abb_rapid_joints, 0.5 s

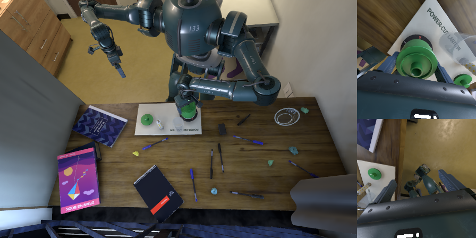R joints 110 75 -93 133 -75 98 -81, 315 -282 202, 1 0 -100, -65 -76 -1, 110. L joints 95 38 -104 126 87 -79 142, 334 115 76, -1 1 -100, 81 -58 -1, 86. Torso joints 352. Base. Camera 720 321 839, -36 -26 -90, -43 90 -9
T_ROB_R: MoveAbsJ [109.8,75.5,-92.6,132.7,-75.1,98.4,-80.9], vmax, fine, tool0;
T_ROB_R: g_MoveTo 110.0;
T_ROB_L: MoveAbsJ [94.9,38.4,-104.3,126.4,86.8,-79.3,142.2], vmax, fine, tool0;
T_ROB_L: g_MoveTo 86.3;
Set_torso [351.6];
Set_base [0.0,0.0,0.0];

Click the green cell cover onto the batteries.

T_ROB_L: MoveAbsJ [93.5,38.1,-105.3,125.9,84.8,-78.4,142.4], vmax, fine, tool0;
T_ROB_L: g_MoveTo 76.4;
